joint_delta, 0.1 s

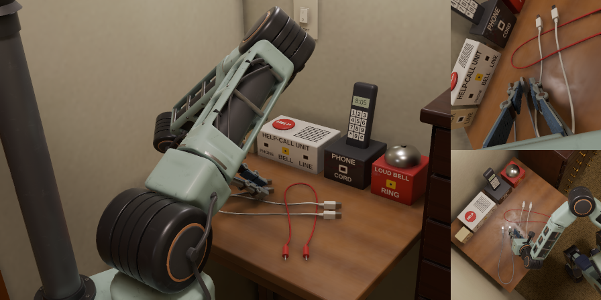R joints -26 63 53 109 69 -77 172, 411 432 33, 71 3 -70, -38 -82 -42, 19. Torso joints 329. Camera -122 -553 707, 37 81 -46, 89 -45 -7

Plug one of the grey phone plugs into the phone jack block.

R499503498495497502499500
